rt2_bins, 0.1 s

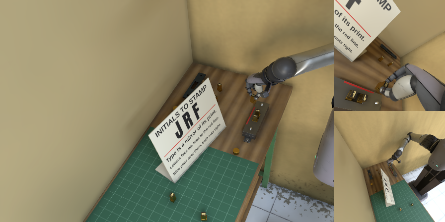R 378 -309 102, 0 1 -100, 93 -36 0, 3, tips 13 27 104, 13 49 105, 6 37 55, -8 35 49. Base. Camera 136 542 1023, 40 -54 -74, -87 -47 -13

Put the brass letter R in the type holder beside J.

0 123 135 125 130 129 146 255 128 128 128 128 128 128 128 128 128 128 128 128 128 128 128
